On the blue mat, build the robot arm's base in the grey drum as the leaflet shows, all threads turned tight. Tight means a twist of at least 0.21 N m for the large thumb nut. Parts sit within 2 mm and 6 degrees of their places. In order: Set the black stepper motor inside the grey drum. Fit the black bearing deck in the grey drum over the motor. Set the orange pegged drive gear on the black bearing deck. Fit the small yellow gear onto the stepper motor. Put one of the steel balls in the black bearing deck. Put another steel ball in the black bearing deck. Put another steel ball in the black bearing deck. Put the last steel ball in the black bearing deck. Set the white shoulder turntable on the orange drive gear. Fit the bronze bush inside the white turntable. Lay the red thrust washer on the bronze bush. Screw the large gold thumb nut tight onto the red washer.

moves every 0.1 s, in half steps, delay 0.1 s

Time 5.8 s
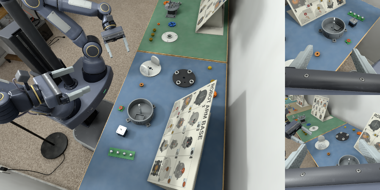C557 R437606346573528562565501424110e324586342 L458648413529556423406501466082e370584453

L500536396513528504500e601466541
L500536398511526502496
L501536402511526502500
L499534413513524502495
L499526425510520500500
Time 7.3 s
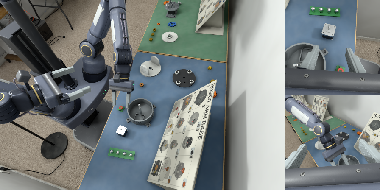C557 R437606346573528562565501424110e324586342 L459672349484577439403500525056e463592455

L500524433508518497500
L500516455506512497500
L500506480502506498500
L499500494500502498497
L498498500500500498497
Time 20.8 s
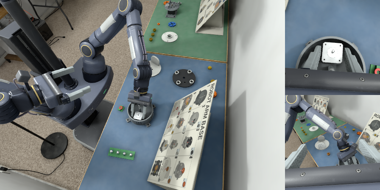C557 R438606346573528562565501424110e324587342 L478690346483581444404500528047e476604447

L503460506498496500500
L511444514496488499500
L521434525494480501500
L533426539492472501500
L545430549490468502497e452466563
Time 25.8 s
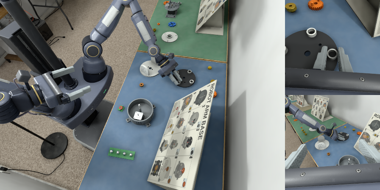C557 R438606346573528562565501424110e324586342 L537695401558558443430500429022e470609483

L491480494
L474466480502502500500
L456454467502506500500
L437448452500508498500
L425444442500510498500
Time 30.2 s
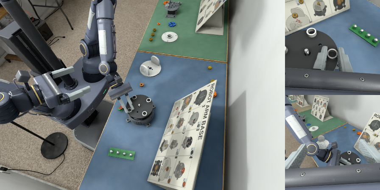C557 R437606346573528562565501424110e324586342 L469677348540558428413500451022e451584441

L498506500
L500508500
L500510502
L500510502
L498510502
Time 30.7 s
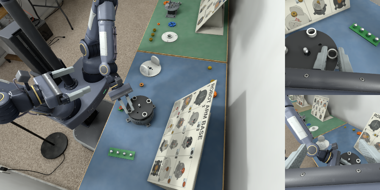C557 R437606346573528562565501424110e324586342 L470679348540558428413500452022e453585440

L498510502
L498510502
L498510502
L498510502
L498510502
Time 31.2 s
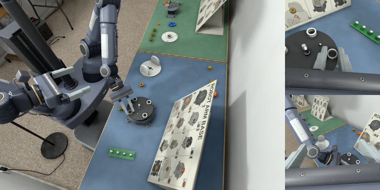C557 R437606346573528562565501424110e324586342 L469682348540558428413500452022e456587438

L500506502
L500504500
hold
L498500502
hold
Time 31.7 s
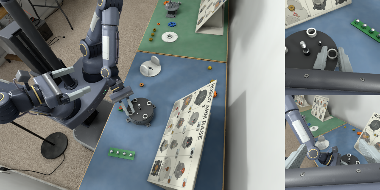C557 R437606346573528562565501424110e324586342 L470684348540558428413500452022e458588437

hold
L498498502500500500510
hold
L500498500
hold
hold
L498500502
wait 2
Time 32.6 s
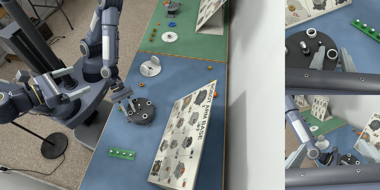C557 R437606346573528562565501424110e324586342 L470684348540558429413500452032e458588437

hold
L497492505
L497484507
L500472512
L509460517
L526442520
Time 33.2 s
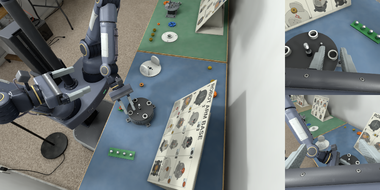C557 R437606346573528562565501424110e324586342 L470680350540558429413500452032e455586440

L545432523
L561432526
L574436526498496500504
L584452528498492500500
L595470532498488498510
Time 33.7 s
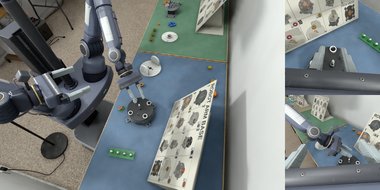C557 R437606346573528562565501424110e324586342 L485663355541557429413499450032e443580454

L604486536500484498500
L604496536500482498507
L606498536498480498500
L609498540498478498505
L609498540498480498500
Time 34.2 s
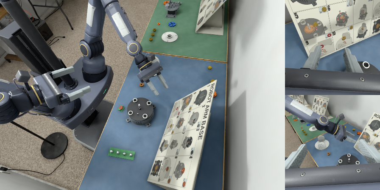C557 R437606346573528562565501424110e324586342 L513661365552556435422499437052e446582456

L604498538497480496505
L606500538497480496500
L604498536498480498505
L604498538500480498500
L602500537499482496503
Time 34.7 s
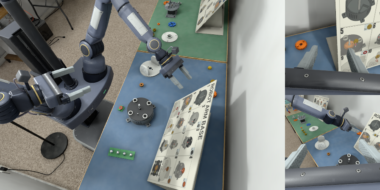C557 R438606346573528562565501424110e324586342 L541661375563554445435499424062e455586452

L593514534499484496500
L583534532498488498500
L570558526498492498500
L561576524
L554584519
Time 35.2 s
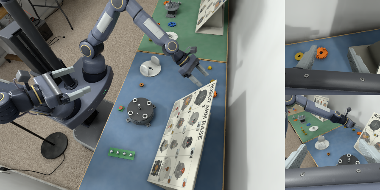C557 R437606346573528562565501424110e324586342 L564670383570553452443500418065e468596450

L548578516
L533558512
L520536509500500500500
L507514505
L500504502
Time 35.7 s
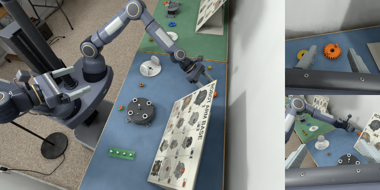C557 R438606346573528562565501424110e324587342 L574687386570553452443499418065e482613456

L498498500
hold
hold
hold
L498498498
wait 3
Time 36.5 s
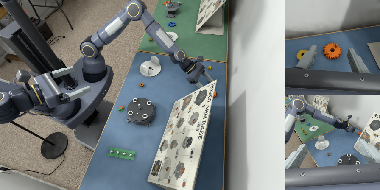C557 R438606346573528562565501424110e324587342 L574687386570553452443499418065e482613456

L505506495500502500500
L512516488500504500500
L521530482500506500500
L525538479500506500500
L522536484
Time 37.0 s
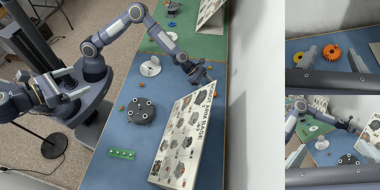C557 R438606346573528562565501424110e324587342 L577690383569553450441499419065e485617454

L512526490500502498500
L505516495
L502510498
L500502498
hold
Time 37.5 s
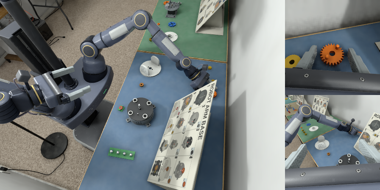C557 R438606346573528562565501424110e324587342 L580697381568552449440500420065e489625452

hold
L498498500500500500460
L498498500500500500460
L498498500500500500460
L498498502500500500460
L498498500500500500490
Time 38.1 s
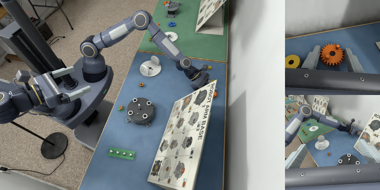C557 R438606346573528562565501424110e324587342 L580698380568552449440500420051e489625452

L498498500500500500490
L498498500500500500490
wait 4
L498490500
L496478499
L487454496500504500500
L479432496500508500500
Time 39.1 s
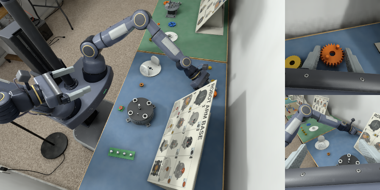C557 R438606346573528562565501424110e324587342 L580696380568553449440500420050e488623452

L470412493500510500500
L464404492500512500500e456430494
L461396489500512500500e451430497
L459396489500514500500
L457400487500514500500
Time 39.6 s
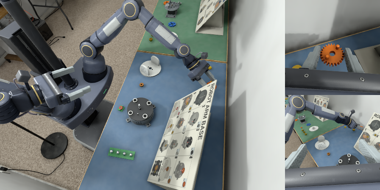C557 R437606346573528562565501424110e324587342 L573674378563552443433500426050e478607450

L451412488502514500500
L436432483500514500500
L419454480500514500500
L404478476500512500500
L396494474500512500500
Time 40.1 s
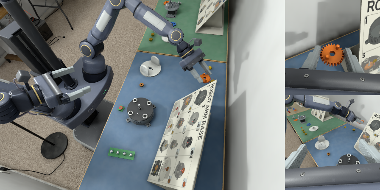C557 R438606346573528562565501424110e324586342 L558654374555552435424500435050e465593452

L392508473500514500500
L392514475500514500500
L396520476500514502500
L394526474500514502500
L394528474500514500500
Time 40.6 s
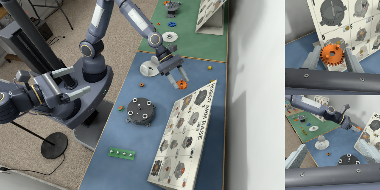C557 R437606346573528562565501424110e324586342 L530656367547553429417500444050e456587459

L394528474500514500500
L392526475500514500500
L394526476500514500500
L394528476500514500500
L400528475498514500500e516510497
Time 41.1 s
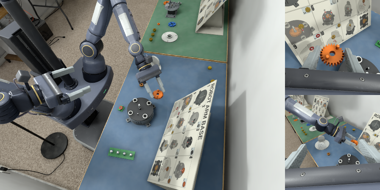C557 R437606346573528562565501424110e324586342 L502663360538553424411501455050e456589466

L411526479498512500500e518510489
L430524484500508500500e520512488
L458520491500504502500
L479514496500504502500
L494504499500502500500
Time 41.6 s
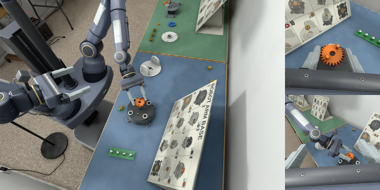C557 R437606346573528562565501424110e324587342 L482670355532552421407500463050e461592464

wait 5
L498500502
hold
hold
hold
L500504502
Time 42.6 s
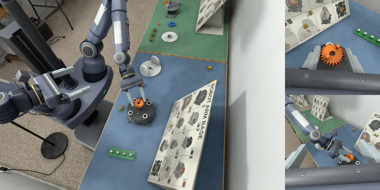C557 R437606346573528562565501424110e324587342 L481671355531553421407500464050e462593464

L500510502
L498520500
L498528500
L498528502
L498520502
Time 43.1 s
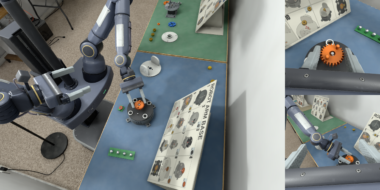C557 R437606346573528562565501424110e324587342 L481676355531553421407500464050e467597463

L498512500
hold
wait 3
L498500502
L498504502498498502500
L498508500
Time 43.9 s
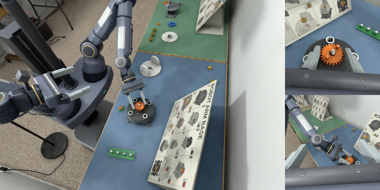C557 R437606346573528562565501424110e324587342 L481678355531553421407500464050e470599462

L498510500500500500500
L498510502
L498512502
L498512502
L498510500
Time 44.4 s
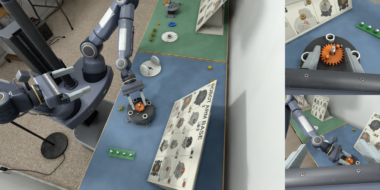C557 R437606346573528562565501424110e324587342 L481681355531553421407499463050e473602462

L498508500
L498506500
hold
hold
hold
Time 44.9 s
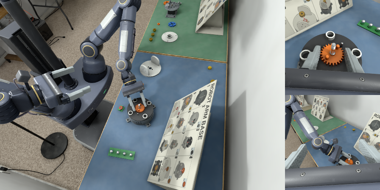C557 R438606346573528562565501424110e324587342 L481684355531553421407499463050e475605461

L498498502500500500510
L498498502500500500506
hold
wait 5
L498492502
L497486507
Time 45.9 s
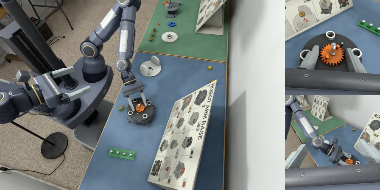C557 R438606346573528562565501424110e324587342 L481683355531553421407499463056e475604462

L500472514500498500500
L510462525500494500497
L533452537500490498500
L555448547500484498500
L575450556500480500500
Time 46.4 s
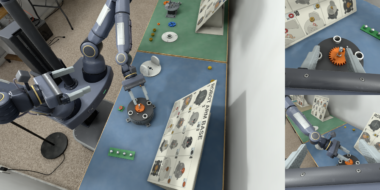C557 R437606346573528562565501424110e324587342 L486675361536552423409500458053e466597467

L584460562500476500496
L589476565500476500500
L591488567500476500500
L593498569500476500500
L594502571500476500496
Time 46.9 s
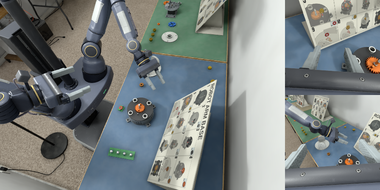C557 R437606346573528562565501424110e324587342 L509667378551553432420499440049e453590475

L592510571500476500500
L591516569502476498500
L593522569502476498500
L589526567500476500495
L588528570500476500500
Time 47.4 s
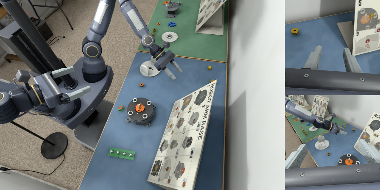C557 R438606346573528562565501424110e324587342 L534672396565553445435500424040e457594479

L592528571500476500500
L591526569500476500500
L590526569500474500496
L587526568502476498500
L587526568502476498500e535526482
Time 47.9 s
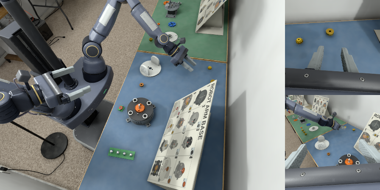C557 R438606346573528562565501424110e324587342 L559679415575553460454500411036e465602479

L585526566500476500500
L576522560500478500497
L557516547500484500500
L536508530500488500500
L517502513
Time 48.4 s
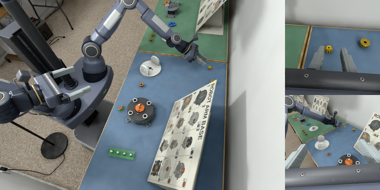C557 R438606346573528562565501424110e324587342 L578686430581553474470500405033e474609475

hold
hold
hold
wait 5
L506506497
L515518493
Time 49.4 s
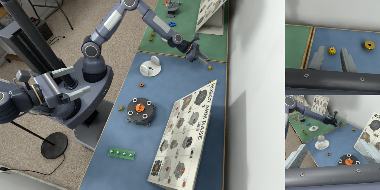C557 R438606346573528562565501424110e324587342 L580686431581553476472500404033e475609473

L525530490
L530536488
L525534492
L515526495500500498500
L508516499
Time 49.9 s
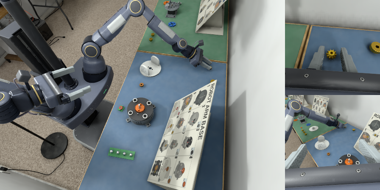C557 R438606346573528562565501424110e324587342 L587695428581553476472500404033e481617471

L502510500
hold
L500498500
hold
L498498500500500500467
